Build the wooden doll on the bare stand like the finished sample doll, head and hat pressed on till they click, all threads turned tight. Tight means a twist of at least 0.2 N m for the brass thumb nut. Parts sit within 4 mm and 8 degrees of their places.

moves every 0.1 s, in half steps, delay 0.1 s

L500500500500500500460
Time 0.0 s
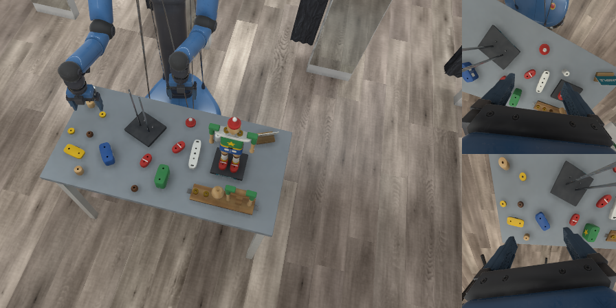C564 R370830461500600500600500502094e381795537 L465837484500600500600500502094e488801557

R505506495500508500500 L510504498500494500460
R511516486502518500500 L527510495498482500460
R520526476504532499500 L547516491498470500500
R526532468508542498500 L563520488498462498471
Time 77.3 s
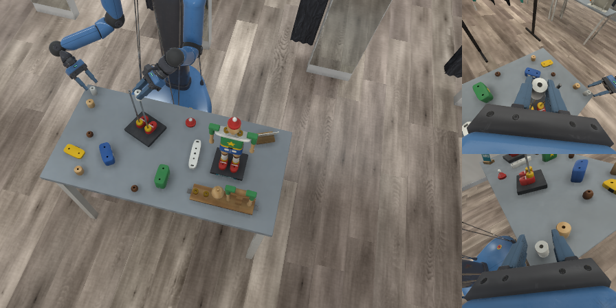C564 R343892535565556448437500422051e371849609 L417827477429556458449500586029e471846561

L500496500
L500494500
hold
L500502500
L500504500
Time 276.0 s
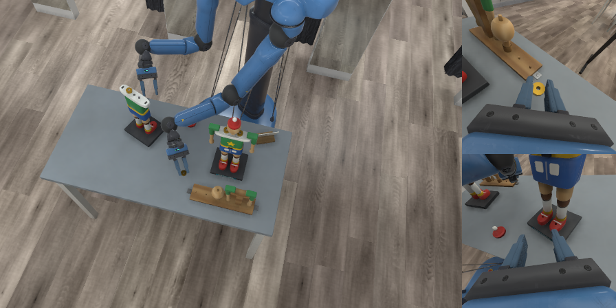C564 R421878515516556418402500481050e483865593 L467891416530556423407500464026e520848498

R500462500e500462500 L502460501e498462499
R502452501e498458499 L502452501e500458500
R502446501e498458499 L500446500e500458500
R500452500e498460499 L500452500e498458499
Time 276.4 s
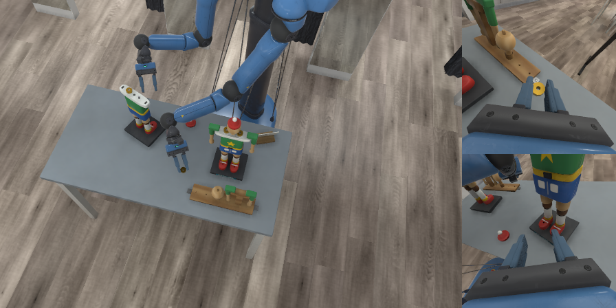C564 R421868515516556418402500481050e483856593 L467880416529556423406500465026e520839498

R500458500e500460500 L500458500e498458499
R500460500e500460500 L502460501e500458500
R500458500e500458500 L502458501e500458500
R500458500e500458500 L500458500e498456499
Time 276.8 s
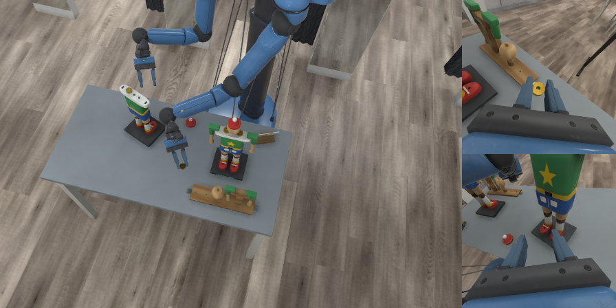C564 R421859515516556418402500481050e483847593 L467871416529556423407500464026e520830498

R502458501e500458500 L500458500e498456499
R502456501e500458500 L500456500e498458499
R500456500e500460500 L502456501e500458500
R500460500e500458500 L502460501e498458499
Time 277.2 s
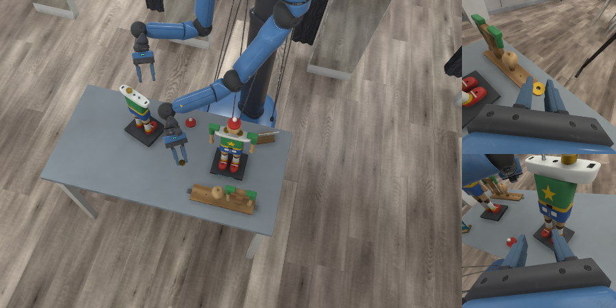C564 R421849515516556418402500481050e483837593 L467862416529556423407500464026e520821498

R500458500e500458500 L500458500e498456499
R500456500e500458500 L500456500e498456499
R500456500e500458500 L500456500e498456499
R502462501e502458501 L502462501e498458499
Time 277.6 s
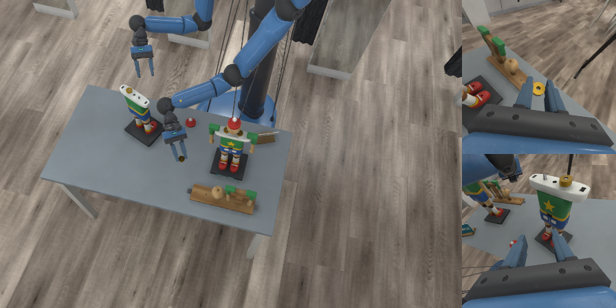C564 R421841515516556418402500481050e482830593 L467854416529556423407500464026e520814498

R502470501e503458502 L500468500e498456499
R500480500e502470501 L500480500e498468499
hold
hold
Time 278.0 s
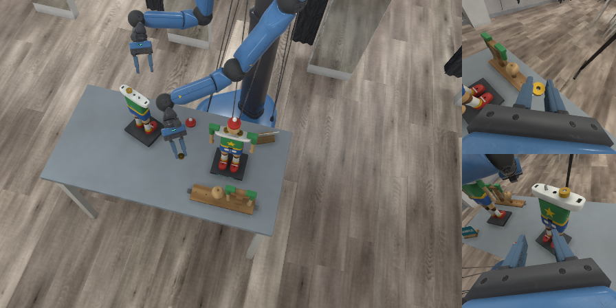C564 R421836515516556418402500481050e483822593 L467848416529556423407500464026e520805498

hold
L500496500
hold
L500498503500498500500
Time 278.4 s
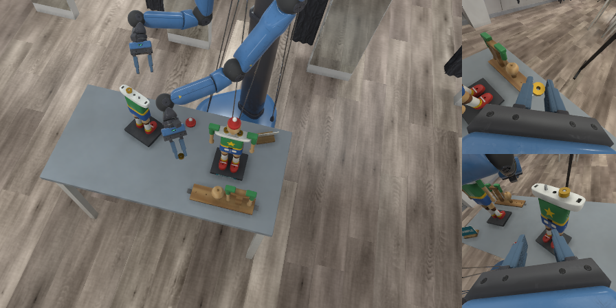C564 R421836515516556418402500481050e483822593 L467848416529556423407500464026e520805498

L502502511506490502500
L502504521511480505500
L503508534514468508500
L501510543519458511500
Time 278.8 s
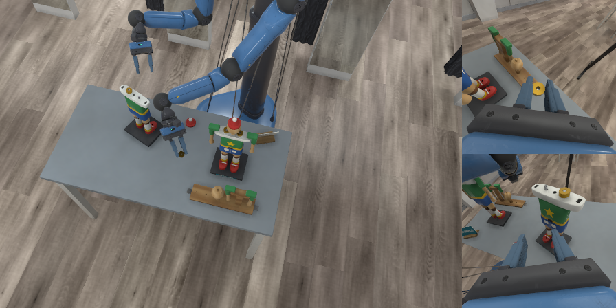C564 R421836515516556418402500481050e483822593 L467849419536561429411500455026e518803497

L501510547521450515500
L498510550523444519500
L496510551521442522500
L494508550518442523500
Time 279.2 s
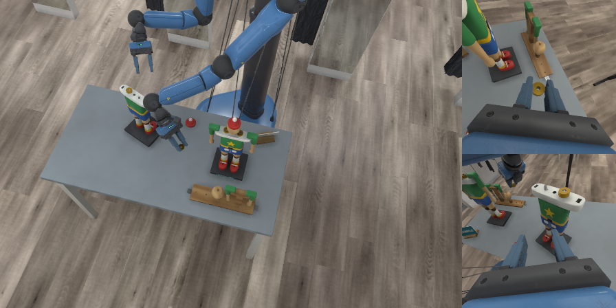C564 R421836515516556418402500481050e483822593 L467852431550577461439499421026e507792491

L489504546515440523500
L484500543513438524500
L482498539508438523500
L478496534504438522500
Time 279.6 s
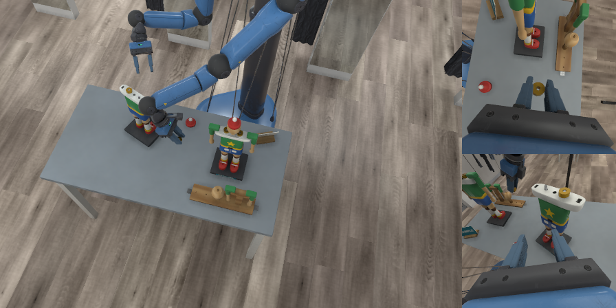C564 R421836515516556418402500481050e483822593 L464852440548587488476500403026e504786486

L475492531500438520500
L472490529499436519500
L469488527497436515500
L468484524497436510500
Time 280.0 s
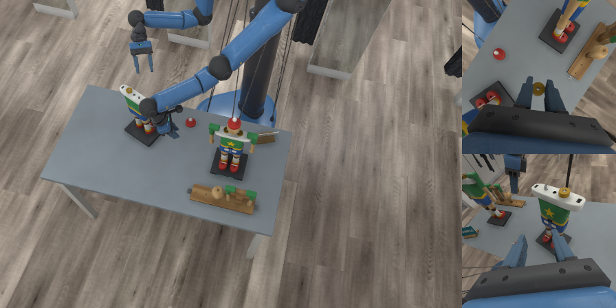C564 R421836515516556418402500481050e483822593 L458851447533594510529500404026e505785483

L465478522497434508500
L460474521497434505500
L459470520499434502500
L458466521501434498500
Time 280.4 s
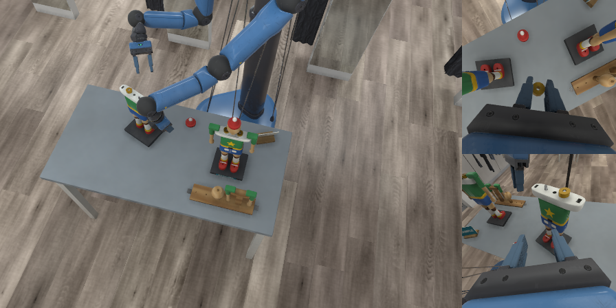C564 R421836515516556418402500481050e483822593 L449845452522595522572500430026e504782482

L458460521504434498500
L457458523507434497500
L457454523512434497500
L457452523515436496500
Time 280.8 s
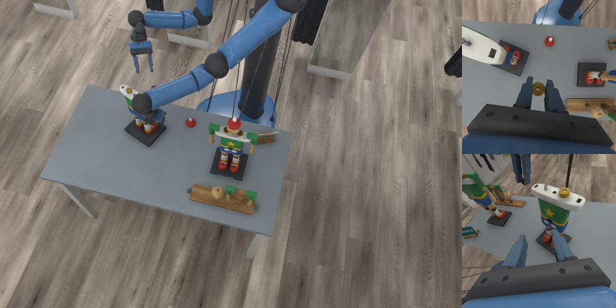C564 R421836515516556418402500481050e483822593 L439836457510593535596500473026e501777479

L459454523518438498500
L463456525523438499500
L467460526525438503500
L467462526527440507500
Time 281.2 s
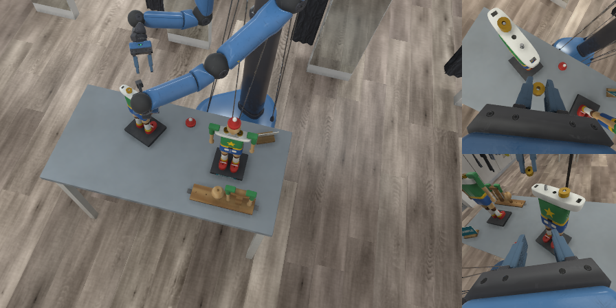C564 R421836515516556418402500481050e483822593 L431826462490586550598500520026e503778478

L470468528527440510500
L469472530528440513500
L468478534527442517500
L468482538523444519500
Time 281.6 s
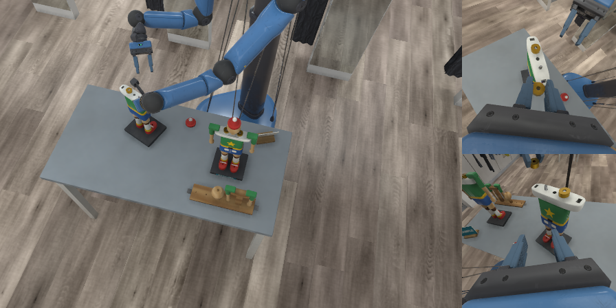C564 R421836514516556418402500481050e483822593 L423820468458573554579500561026e512792483

L471490543520448520500
L474500543516456519500
L480510535511464515500
L484520526509474511500
